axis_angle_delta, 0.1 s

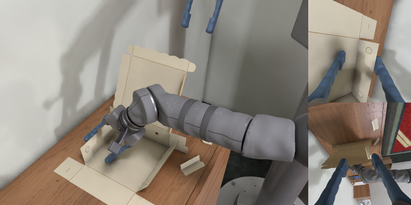R 445 -117 1121, 32 34 -88, -73 68 0, 60. L 764 31 841, 56 -28 -78, 58 -54 61, 71. Camera 712 566 1426, -15 -76 -63, -98 20 0

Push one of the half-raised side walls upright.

right position: 0.0 0.0 0.0; rotation: -0.08 -0.71 0.70 0.1
left position: -0.5 0.6 -0.9; rotation: -0.55 -0.79 0.25 2.0; gripper: 6.1
